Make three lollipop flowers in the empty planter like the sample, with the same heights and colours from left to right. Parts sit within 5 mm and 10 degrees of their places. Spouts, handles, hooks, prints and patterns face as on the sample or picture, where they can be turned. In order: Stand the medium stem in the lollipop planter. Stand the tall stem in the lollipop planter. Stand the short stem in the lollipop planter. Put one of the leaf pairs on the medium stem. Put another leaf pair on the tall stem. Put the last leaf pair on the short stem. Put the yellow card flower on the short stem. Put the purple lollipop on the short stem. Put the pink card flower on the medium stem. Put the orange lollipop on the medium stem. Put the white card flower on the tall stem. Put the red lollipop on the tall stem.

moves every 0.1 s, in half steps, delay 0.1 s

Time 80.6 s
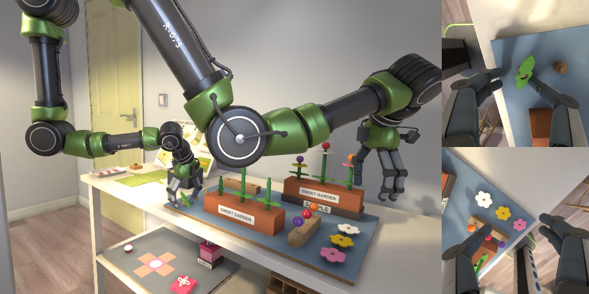C510 R588542382500600500509500400079t500451646i512547647m488547647e507512356 L472581450490600501579507562042t500530645i512471646m488471646e378527431

L492496499
hold
L496496500
L497496501
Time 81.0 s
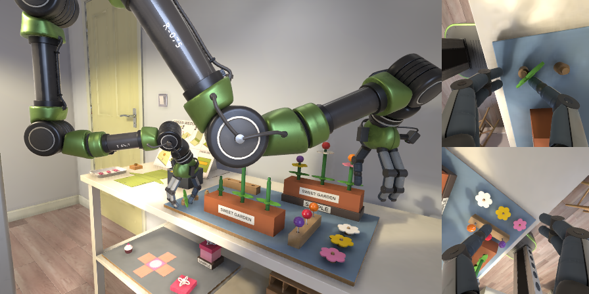C510 R588542383500600500509500400079t500451646i512547647m488547647e507512356 L472581450490600501579507562042t500531645i512471646m488471646e377527431

L502494501
L504494502
L504496502
L502498501
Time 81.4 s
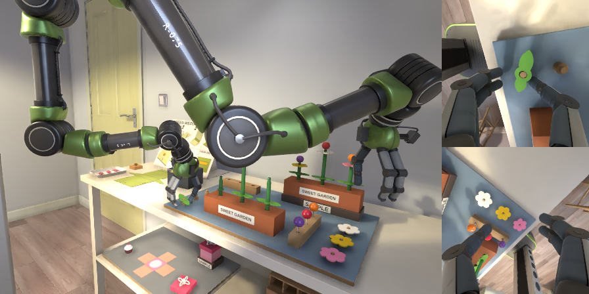C510 R588542382500600500509500400079t500451646i512547647m488547647e507512356 L472580450490600501579507562042t500530645i512471646m488471646e377527431

hold
hold
hold
hold
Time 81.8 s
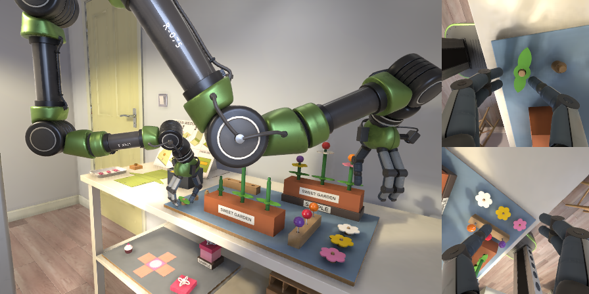C510 R588542382500600500509500400079t500451646i512547647m488547647e507512356 L473580450490600501578507562042t500530645i512471646m488471646e378527431

L501500503503498497500
L502500505507496494500
L504500506508496490500
L502500505508496490500
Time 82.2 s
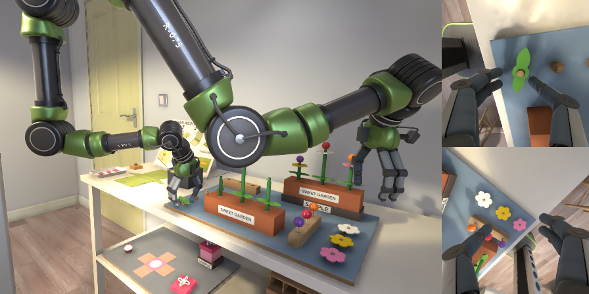C510 R588542383500600500509500400079t500451646i512547647m488547647e507512356 L473580451493600504578503563042t500530645i512471646m488471646e377527431

L501500503
hold
hold
hold
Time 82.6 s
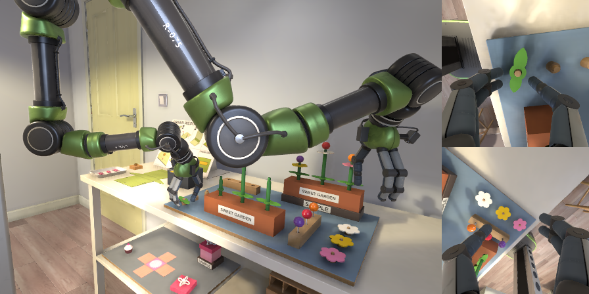C510 R588542382500600500509500400079t500451646i512547647m488547647e507512356 L474581451496600506577500564042t500530645i512471646m488471646e376527431

Lt500492500i500507500m500508500
Lt500488500i500511500m500511500
Lt500488500i500511500m500511500
Lt500498500i500500501m500500501
Lt500496499i500503500m500503500
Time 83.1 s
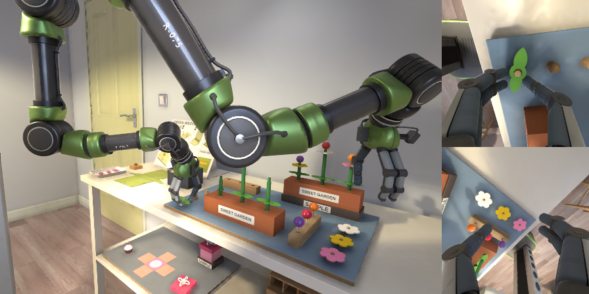C510 R588542382500600500509500400079t500451646i512547647m488547647e507512356 L474581451496600506577500564021t500519645i512481646m488481646e376527431

Lt500497500i500503500m500503500
Lt500496500i500505500m500505500
Lt500501500i500501500m500501500
Lt500498499i500502499m500502499
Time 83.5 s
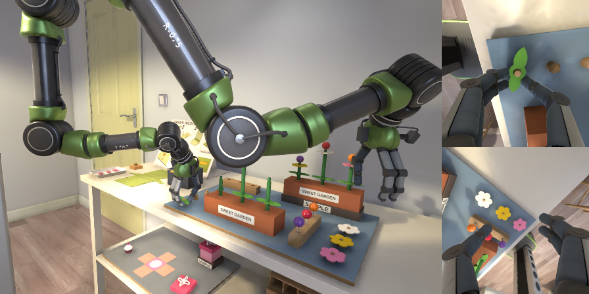C510 R588542382500600500509500400079t500451646i512547647m488547647e507512356 L474581451495600506577500564018t500518645i512483647m488483647e376527431

hold
Lt500495499i500503499m500503499
hold
hold
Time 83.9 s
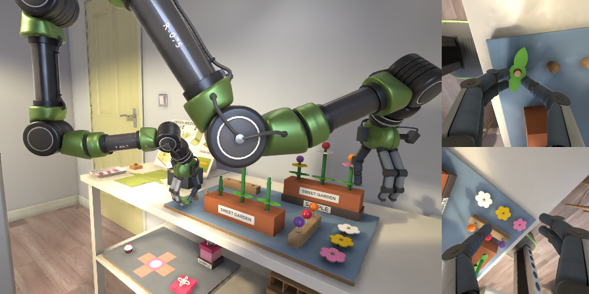C510 R588542382500600500509500400079t500451646i512547647m488547647e507512356 L474581451496600506577500564017t500517645i512483646m488483646e376527431

hold
hold
hold
Lm500504499
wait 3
L498496499
L498490499
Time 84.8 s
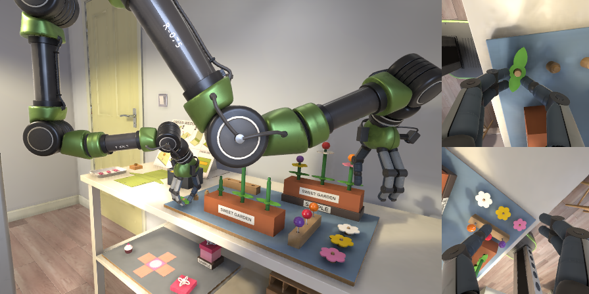C510 R588542382500600500509500400079t500451646i512547647m488547647e507512356 L474581451496600506577500564017t500517645i512483646m488483646e376527431

L498482499
L498474499
L498468499
L500460500
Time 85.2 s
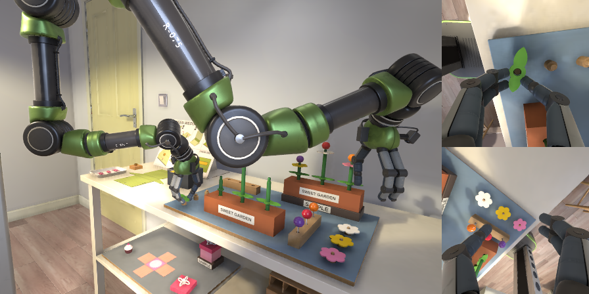C510 R588542382500600500509500400079t500451646i512547647m488547647e507512356 L474578451496600506577500564017t500517645i512483646m488483646e376527431

L508438497500494500500
L520416493500486500500
L545402484500478500500
L571402475500472500500
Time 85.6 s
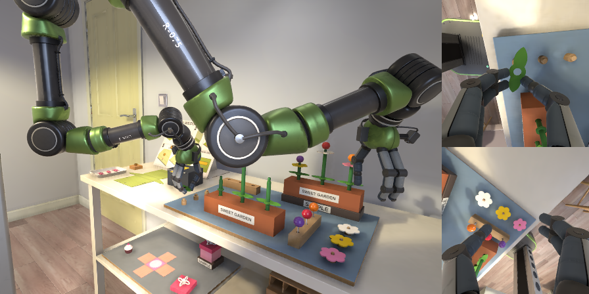C510 R588542383500600500509500400079t500451646i512547647m488547647e507512356 L476567450496600506574500567017t500517645i512483646m488483646e379527431

L592412465500468500500
L606426459500466500500
L610444459500468500500
L605460461500472500500
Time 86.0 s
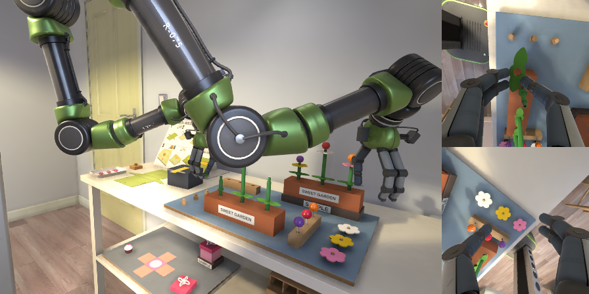C510 R588542382500600499509499400079t500451646i512547647m488547647e507512356 L494552444494600505559500581017t500517645i512483646m488483646e404524430

L579482470500480500500
L552500478500488500500
L525508491
hold
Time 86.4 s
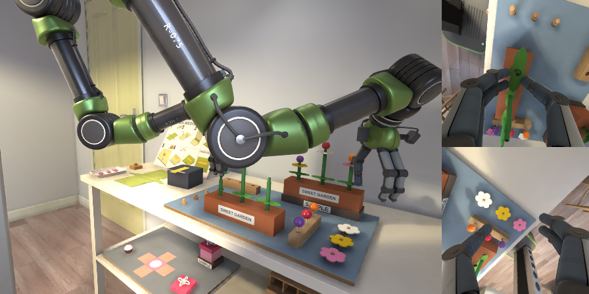C510 R588543382500600500509500400079t500451646i512547647m488547647e507512356 L505551440493600504551500586017t500517645i512483646m488483646e417520428

hold
L498500499
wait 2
L501502498
L505506498502500501500
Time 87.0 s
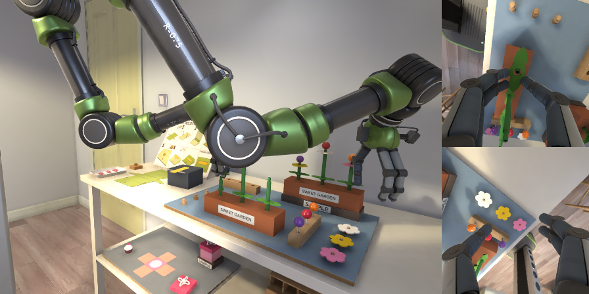C510 R588542382500600500509500400079t500451646i512547647m488547647e507512356 L505551440494600504551500586017t500517645i512483646m488483646e417520428

L505510498
L503514499
L501520498502500501500
L498522499
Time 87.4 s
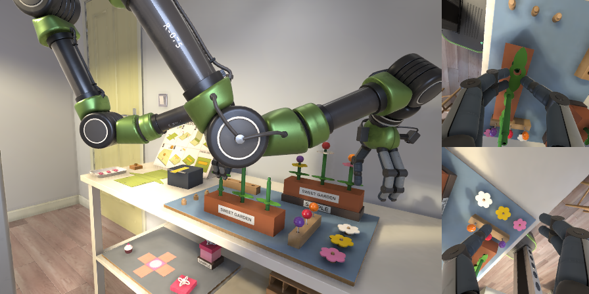C510 R588542382500600500509500400079t500451646i512547647m488547647e507512356 L507553439493600505551499586017t500517645i512483646m488483646e418519428

L498516499
hold
hold
hold
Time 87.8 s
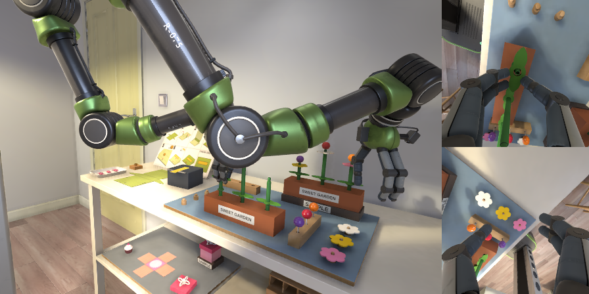C510 R588542383500600500509500400079t500451646i512547647m488547647e507512356 L507556439493600506551499586017t500517645i512483646m488483646e417520428

hold
L497500501
hold
L497504501
L496508500
L496514500
L496518498
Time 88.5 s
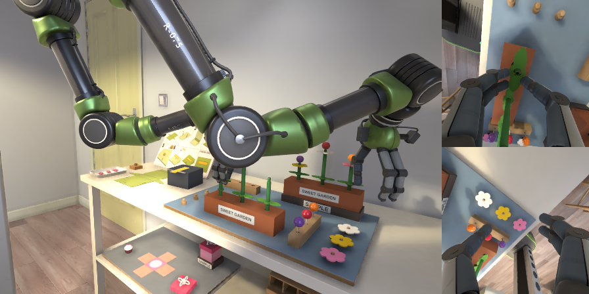C510 R588542382500600500509500400079t500451646i512547647m488547647e507512356 L507557440493600506551499586017t500517645i512483646m488483646e417520428

L498526499498500499500
L498532499496500498500
L497532501
L497526501
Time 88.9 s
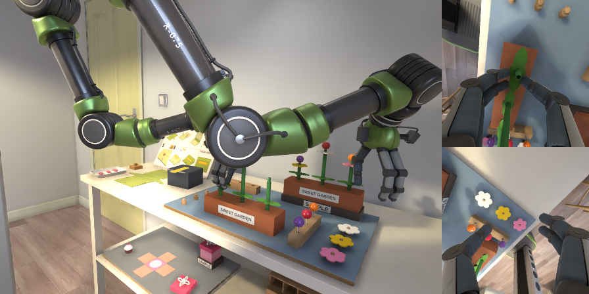C510 R588542382500600500509500400079t500451646i512547647m488547647e507512356 L507562439493600504551500586017t500517645i512483646m488483646e416520428

L497516501
hold
hold
hold
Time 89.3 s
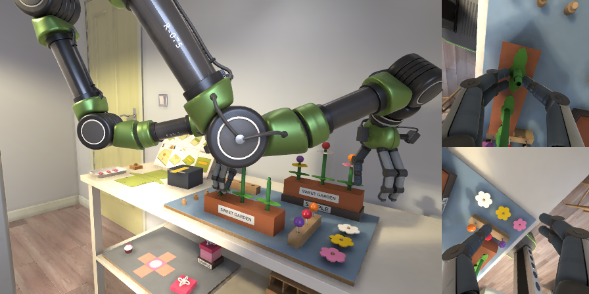C510 R588542382500600500509500400079t500451646i512547647m488547647e507512356 L507565439493600504551500586017t500517645i512483646m488483646e416520428

R496508505500498500500 Li500502500m500502500
R492520508500496500500 L498500499t500499500i500501500m500501500
R488544519500490500500 L498496499t500501500i500499500m500499500
R482566527500486500500 L498488499t500503500i500498500m500498500
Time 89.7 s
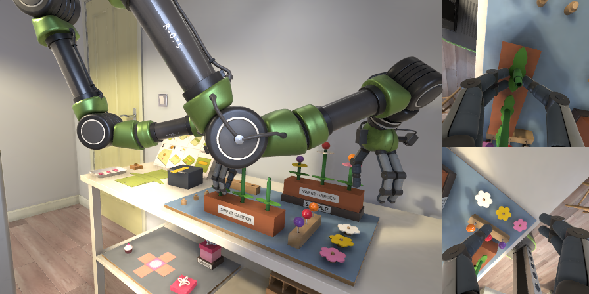C510 R587546384500600500511499401079t500451646i512547647m488547647e506513357 L507565439493600504551500586018t500517645i512482647m488482647e416520428

R475586535500480500500 L497472501t500504500i500496500m500497500
R469598539500478500500 L495456502t500504500i500495500m500496500
R465598538501478498500 L485440511t500512500i500488500m500489500
R465590533501478498500 L471430523t500512500m500488500
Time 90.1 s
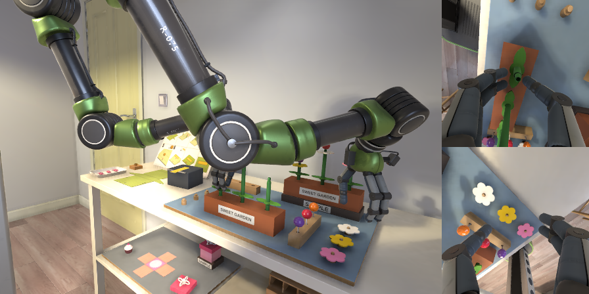C510 R584561390500600499523499403079t500451646i512547647m488547647e503515358 L506559440493600504551500586029t500523646i512476647m488477647e416520428

R469570524501484498500 L451430540i500492500
R478546517500488500500 L431434556
R485524509 L417448570
L408464577
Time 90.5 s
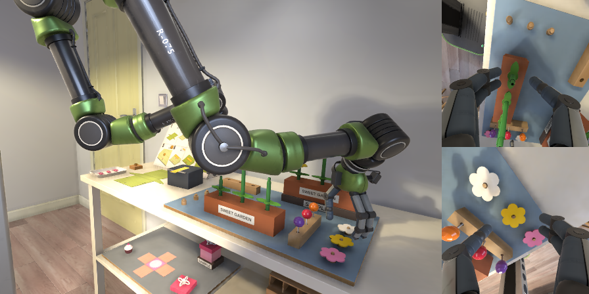C510 R580570393500600499530499405079t500451646i512547647m488547647e500516359 L499549446494600504551500586047t500532645i512469647m488468647e412521430

R496502500 L405484580
L405498580
L409510575
L416516567
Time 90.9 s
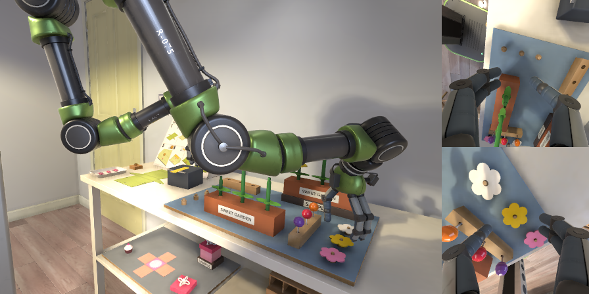C510 R579571393500600499531500405079t500451646i512547647m488547647e500516359 L482547461493600504551500586047t500533645i512469647m488468647e398525433

L435512553
L454504537
L475498520
hold
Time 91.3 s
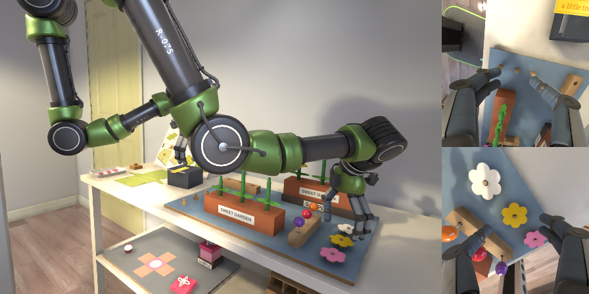C510 R579571393500600500531500405079t500451646i512547647m488547647e500516359 L473548468493600504551500586047t500533645i512469647m488468647e390526433

hold
hold
R497512501t500504500i500497500m500497500
R499526502t500501500i500500499m500500499
R500540500t500508500i500494500m500494500
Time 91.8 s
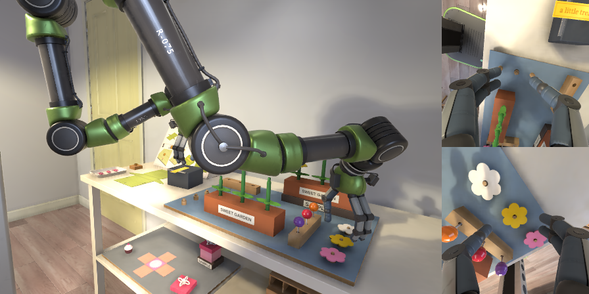C510 R579572393500600500531500405077t500453646i512546647m488546647e500516359 L473548469493600504551500586047t500533645i512469647m488468647e390526433

R500542500t500503500i500497500m500497500
R498536499501500498500t500505500i500495500m500495500
R497524501t500504500i500495500m500495500
R497512501t500501500i500499500m500499500
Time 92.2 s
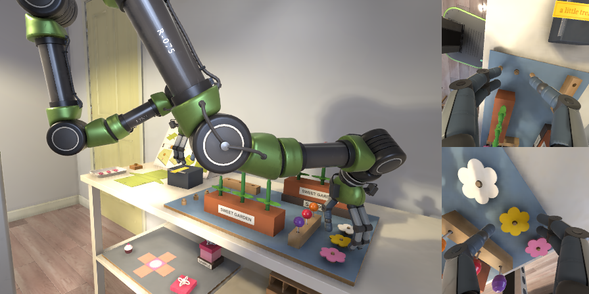C510 R580579393500600500531500405067t500457646i512542647m488542647e500516360 L473548469493600504551500586047t500533645i512469647m488468647e390526433

Rt500513498i500490499m500490499
Rt500502500i500498500m500498500
Rt500510498i500492499m500492499
Rt500496500i500502500m500502500
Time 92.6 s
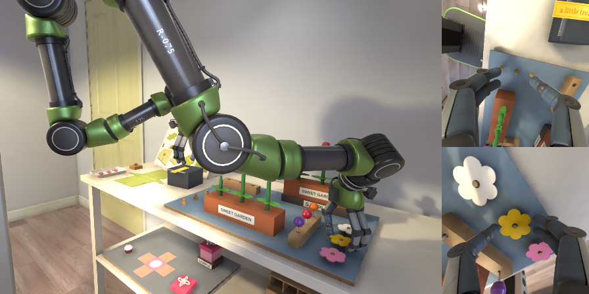C510 R580580393500600500531500405054t500465645i512536646m488536646e500516360 L473548469493600504551500586047t500533645i512469647m488468647e390526433

hold
Rt500503501i500496501m500496501
R498498499t500504501i500495501m500495501
Ri500495500m500495500
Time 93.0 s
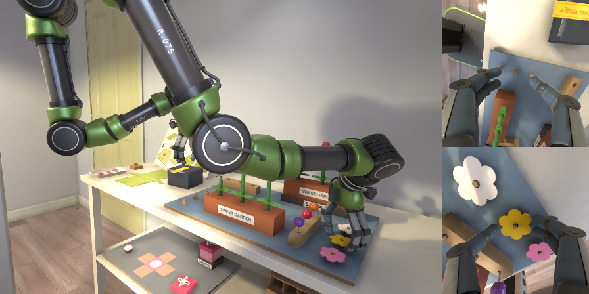C510 R580580393500600500531500405055t500464645i512536646m488536646e500516360 L473548469493600504551500586047t500533645i512469647m488468647e390526433

Rt500505500i500495500m500495500
Rt500501500i500499500m500494500
Rt500502500i500498500m500498500
Rt500505499i500496499m500497499
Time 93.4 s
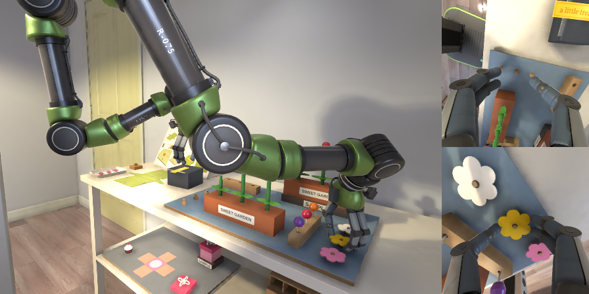C510 R580580393500600500531500405047t500467646i512532647m488531647e500516360 L473548469493600504551500586047t500533645i512469647m488468647e390526433

hold
Rt500506499i500496499m500496499
hold
hold
hold
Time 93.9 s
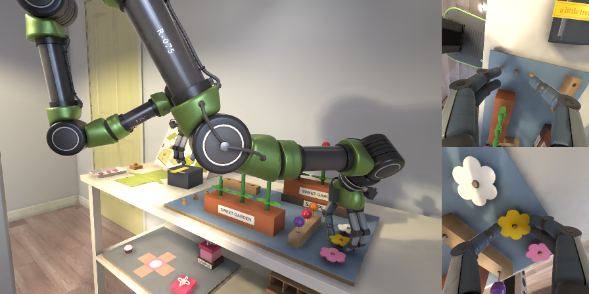C510 R580580393500600500531500405046t500468646i512531647m488531647e500516360 L473548469493600504551500586047t500533645i512469647m488468647e390526433

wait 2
R497494501
R497490501
R496482500
R496474498
R496466498
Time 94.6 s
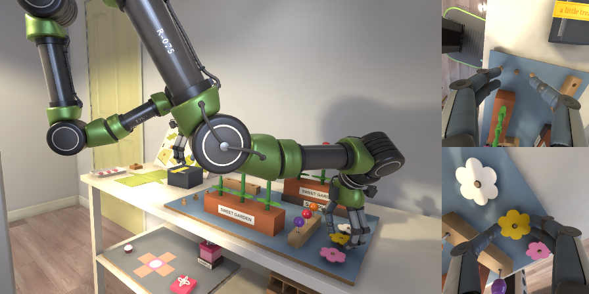C510 R580578393500600500531500405046t500468646i512531647m488531647e500516359 L473548469493600504551500586047t500533645i512469647m488468647e390526433

R496458500
R483448510
R467436521
R444422537
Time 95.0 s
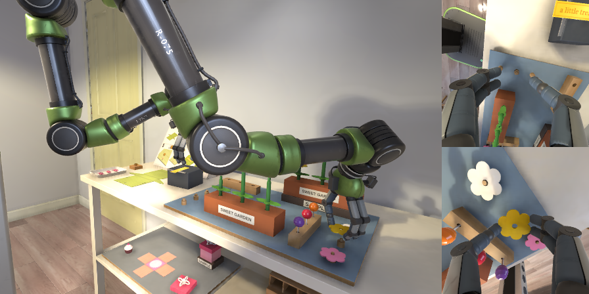C510 R578571395501600500531500405046t500468646i512531647m488531647e498517360 L473548469493600504551500586047t500533645i512469647m488468647e390526433

R424414549
R407412557
R401412561
R401414563
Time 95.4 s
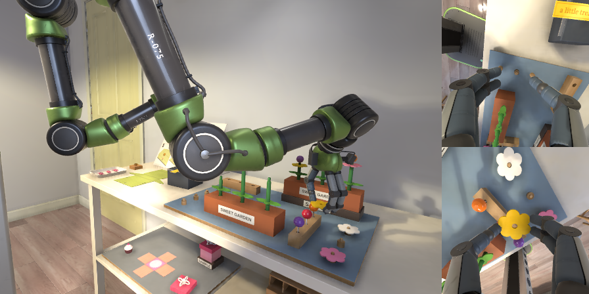C510 R567558402501600500531499405046t500468646i512531647m488531647e492520361 L473548469493600504551500586047t500533645i512469647m488468647e390526433

R400418565
R397422566501500503500
R395424567
R392428568
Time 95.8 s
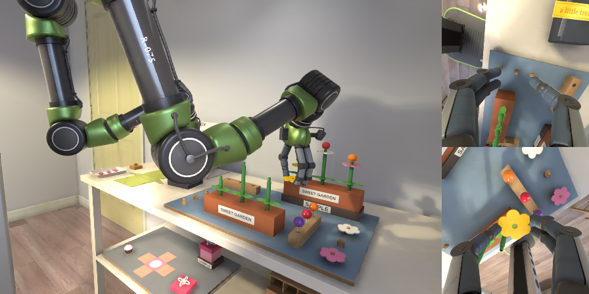C510 R548543414501600500531500405046t500468646i512531647m488531647e482523363 L473548469493600504551500586047t500533645i512469647m488468647e390526433

R390432567
R389440569
R386446572
R383462573
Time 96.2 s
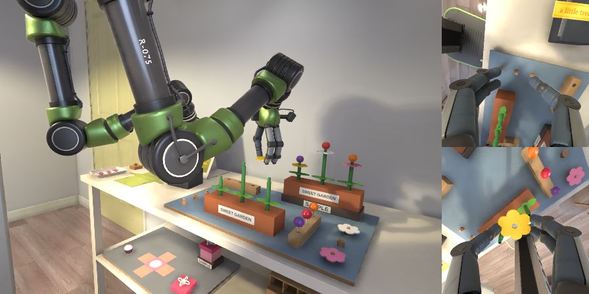C510 R530533426501600500531500405046t500468646i512531647m488531647e477524365 L473548469493600504551500586047t500533645i512469647m488468647e390526433

R383482575
R389516569
R401550561500502500500
R425584545
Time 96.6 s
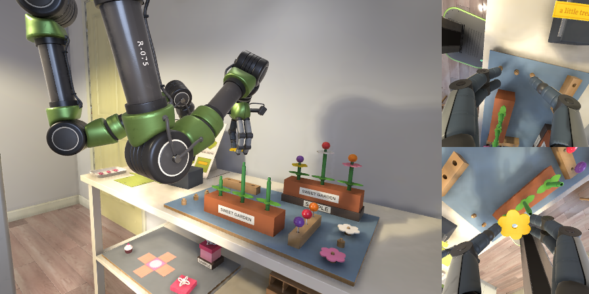C510 R514532437500600500531500405046t500468646i512531647m488531647e472524367 L473548469493600504551500586047t500533645i512469647m488468647e390526433

R451600530
R472592515502500501500
R487570505
R496540500
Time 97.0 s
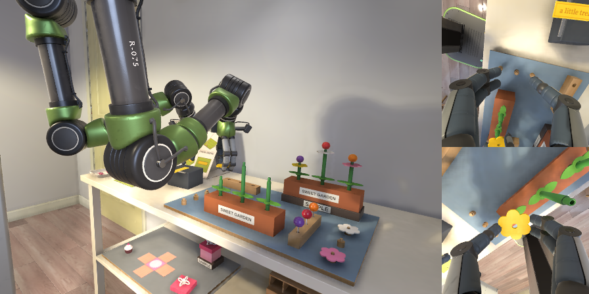C510 R506547442500600499530499405046t500468646i512531647m488531647e465526361 L473548469493600504551500586047t500533645i512469647m488468647e390526433

hold
hold
R498500499
hold
hold
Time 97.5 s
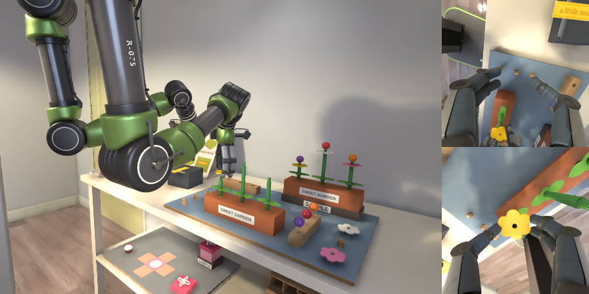C510 R505551442500600500530500405046t500468646i512531647m488531647e464526359 L473548469493600504551500586047t500533645i512469647m488468647e390526433

hold
hold
R499500497
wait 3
R492504499500498500500
R486510497500496500500
R484514496
R486514497
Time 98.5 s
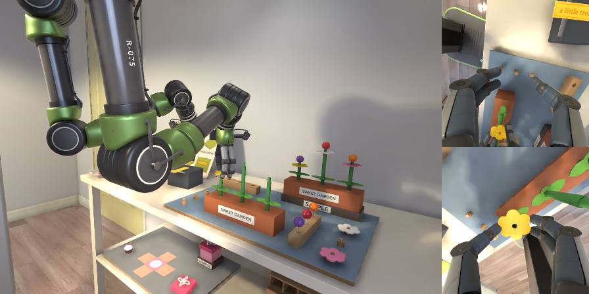C510 R504552442500600500531500405046t500468646i512531647m488531647e463526358 L473548469493600504551500586047t500533645i512469647m488468647e390526433

hold
R494508498
R498512499
R498518499
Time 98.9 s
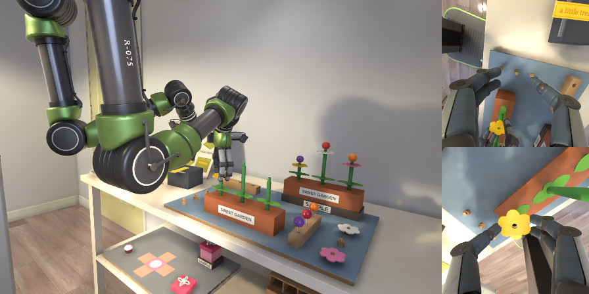C510 R503554441500600500532500405046t500468646i512531647m488531647e462526357 L473548469493600504551500586047t500533645i512469647m488468647e390526433

R498518499
hold
hold
hold
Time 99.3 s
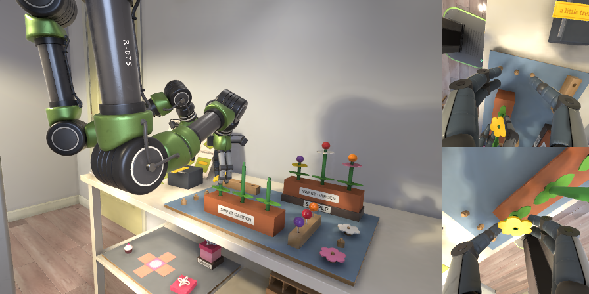C510 R503556441500600500532500405044t500469645i512528646m488532647e462526357 L473548469493600504551500586047t500533645i512469647m488468647e390526433

Rt500502499
R499500497t500501500m500498500
Rt500499500i500501500m500501500
Rt500498500i500503500m500502500
Rt500497500i500504500m500504500
